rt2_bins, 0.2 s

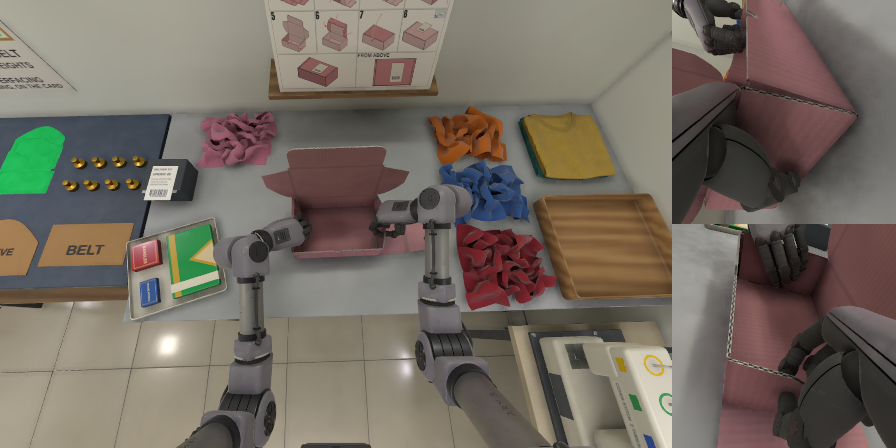R 467 -130 843, -22 13 -97, 38 92 4, 0, tips 13 38 108, 21 49 109, 5 46 61, -12 43 56, -28 39 49. L 483 120 825, 55 -1 -84, -13 99 -10, 12, tips 15 -39 123, 22 -64 124, 5 -67 124, -13 -68 121, -33 -69 109. Base. Head 0 69. Camera 217 0 1571, 36 0 -93, 0 -100 0

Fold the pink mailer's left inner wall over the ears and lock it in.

0 128 128 128 128 128 128 255 128 128 128 128 128 128 128 128 128 128 128 128 128 128 128 127 128 128 129 122 130 255 128 128 128 128 128 128 128 128 128 128 128 128 128 129 128 128 128 128 128 128
